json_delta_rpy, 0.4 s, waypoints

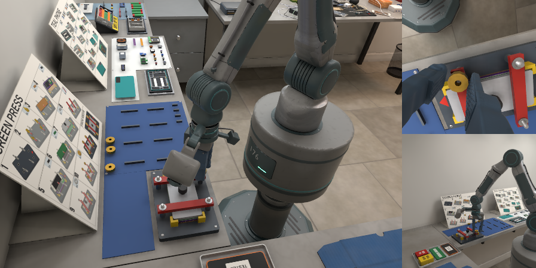R 456 80 61, 4 3 -100, 73 68 5, 33. Base. Camera 754 540 657, -41 -65 -64, -87 49 6

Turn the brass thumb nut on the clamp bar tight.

{"arm": {"position": {"x": -12.6, "y": 5.2, "z": 0.2}, "rotation": {"roll": 0.2, "pitch": -0.2, "yaw": 53.3}}, "base": {"forward": -0.1, "left": 0.2, "turn_left": 0.0}}
